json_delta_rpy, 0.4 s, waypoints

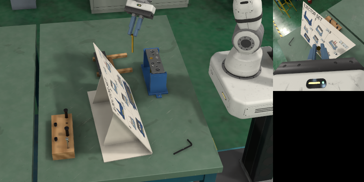R 513 -80 1187, 41 57 -71, 82 -58 0, 13. Base. Camera 807 1393 2195, -16 -74 -66, -98 20 1

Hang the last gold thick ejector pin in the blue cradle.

{"arm": {"position": {"x": -104.0, "y": -70.2, "z": -87.6}, "rotation": {"roll": -0.3, "pitch": 0.5, "yaw": -8.1}, "grip": 0.00}, "base": {"forward": -0.1, "left": 0.0, "turn_left": 0.0}}
